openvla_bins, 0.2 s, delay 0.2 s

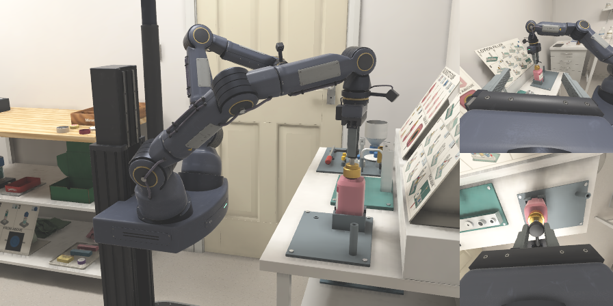R 312 -8 1209, 1 97 26, -38 24 -89, 31. L 215 -252 1584, 18 32 -93, -96 27 -10, 110. Base. Camera 519, -2 -97 -26

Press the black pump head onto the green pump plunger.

128 127 127 128 128 128 0 128 128 128 128 128 128 255 128 128 128
